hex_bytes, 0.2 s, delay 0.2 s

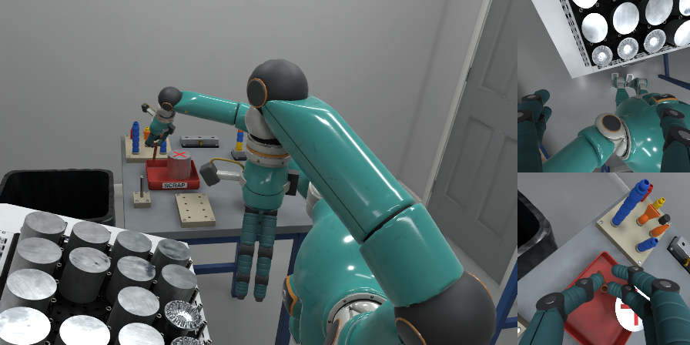R -274 635 1476, -27 83 49, 47 -33 82, 6, tips 0 -9 145, 12 18 146, -12 10 145. L 40 386 546, 0 100 0, 5 0 100, 126, tips 0 75 145, 12 -74 147, -12 -74 147. Base. Camera 1630, 5 43 90, 99 -12 0

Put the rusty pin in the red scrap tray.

7B27C1883800800800FFF800800800800800800800800800800800800800800800000800800800800800800800800800800800800
